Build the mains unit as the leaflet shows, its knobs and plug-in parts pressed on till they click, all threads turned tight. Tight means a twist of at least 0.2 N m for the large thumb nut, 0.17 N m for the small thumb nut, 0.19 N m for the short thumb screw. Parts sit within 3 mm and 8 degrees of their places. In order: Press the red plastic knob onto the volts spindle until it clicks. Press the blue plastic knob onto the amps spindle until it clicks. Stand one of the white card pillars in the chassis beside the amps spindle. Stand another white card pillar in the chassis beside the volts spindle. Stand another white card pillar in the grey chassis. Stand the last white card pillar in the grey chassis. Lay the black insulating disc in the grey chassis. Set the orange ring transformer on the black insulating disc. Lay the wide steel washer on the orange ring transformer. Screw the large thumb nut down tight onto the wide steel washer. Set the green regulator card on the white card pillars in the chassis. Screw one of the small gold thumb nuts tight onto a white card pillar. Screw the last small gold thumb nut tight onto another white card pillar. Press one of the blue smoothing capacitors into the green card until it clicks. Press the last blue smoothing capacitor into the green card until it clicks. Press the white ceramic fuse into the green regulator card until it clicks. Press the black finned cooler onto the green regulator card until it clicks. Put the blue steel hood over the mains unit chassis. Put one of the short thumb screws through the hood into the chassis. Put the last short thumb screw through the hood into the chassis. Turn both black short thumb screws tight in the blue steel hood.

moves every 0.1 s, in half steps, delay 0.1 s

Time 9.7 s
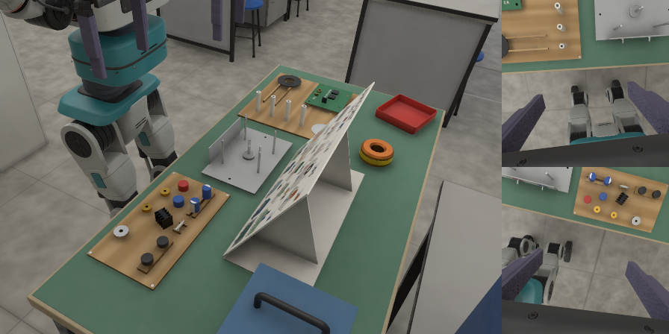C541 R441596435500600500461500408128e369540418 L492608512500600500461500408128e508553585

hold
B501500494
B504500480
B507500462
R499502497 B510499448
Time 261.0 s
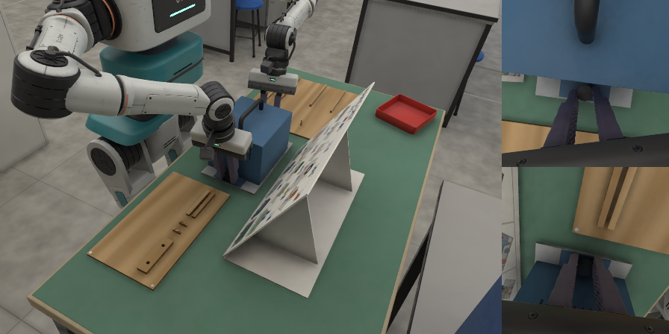C541 R495671434510597524408500539023e428579382 L520670483494597475402500522022e548599571

R500500500500530500500 L501502498500528500500
R500502500500536500500 L501502498500534500500
R500502500500536500500 L501502498500536500500
R500502500500536500500 L501502498500536500500
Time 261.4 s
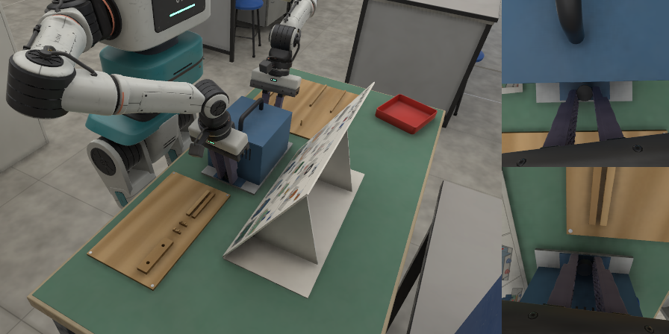C541 R494671435515597521417500556023e426579381 L520670483489597476408500540023e549599571

R500502500502534501500 L500502500500534500500
R500502500502522501500 L500502500501522498500
R500500500500510500500
L500502500
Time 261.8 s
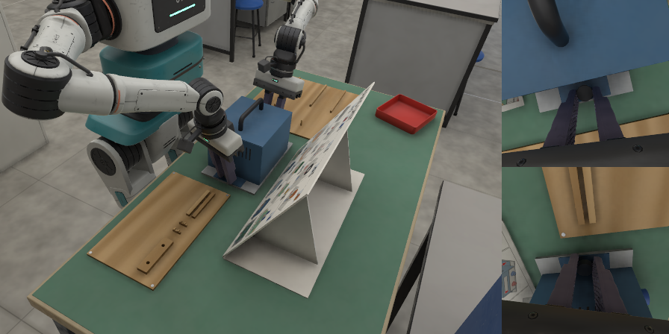C541 R494671435518597519429500570022e425579381 L521670482486597479417500556023e549598570

hold
R503500499500502500522 L500502500500502500527
hold
hold
hold
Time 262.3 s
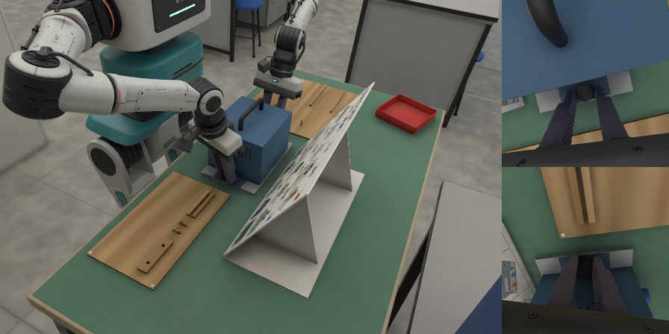C541 R494671435518597519429499571022e425579381 L521671482485597479417500556040e549598569

hold
hold
R498496499 L502494501
R495472496 L502470505
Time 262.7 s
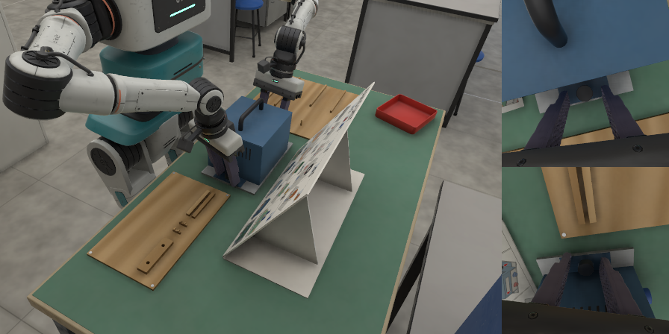C541 R494671435518597518430500571044e425579381 L521671482485597479418500557050e549598569

R492442488e472470499 L507442514
R481422466 L519422534
R471414445 L529414555e493450564
R464412435 L534412568
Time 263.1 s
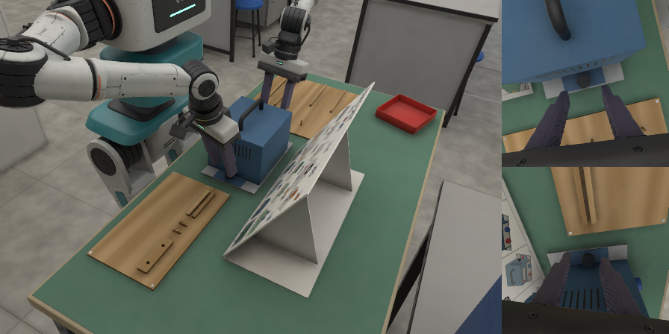C541 R492657429519597518430500571044e418575381 L524657488486597479418500557050e549593574

R463414433 L535414571
R463418433 L536418569
R467428439 L535428562
R477468456 L524468542
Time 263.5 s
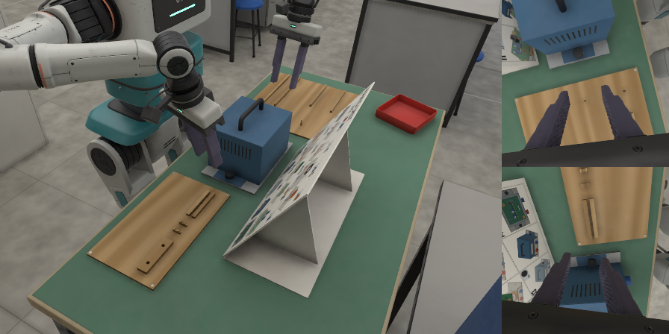C541 R484639415519596519430500571044e400574382 L532639503486597478418500557050e545584590

R488508476 L514508523
R496518490 L507518509
R500508496 L501508503
hold
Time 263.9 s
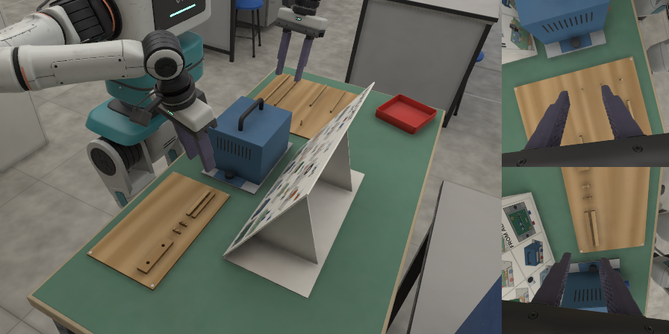C541 R481638410518597519430500571044e395576382 L534638507485597479418500557050e542584596

hold
hold
hold
hold
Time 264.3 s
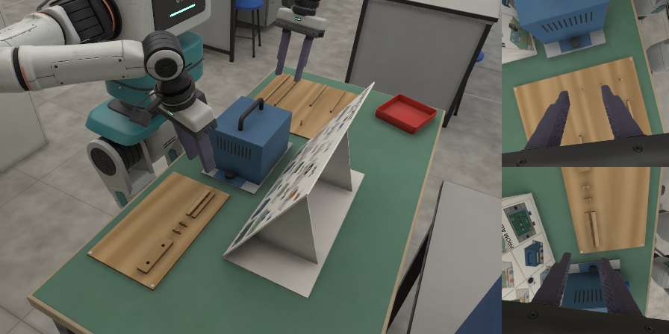C541 R481638410518597518430500571044e395576382 L534638507485597479418500557050e542584596

hold
hold
hold
hold
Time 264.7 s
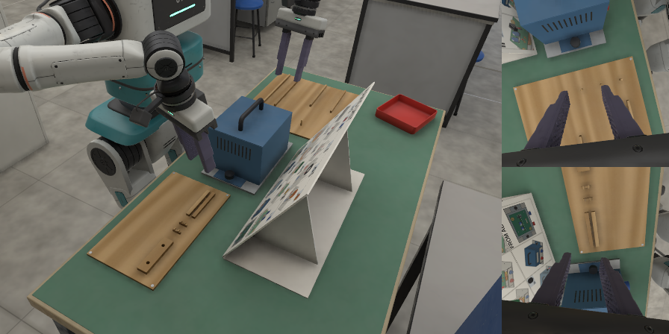C541 R481638410518597518430500571044e395576382 L534638507485597479418500557050e542584596

done
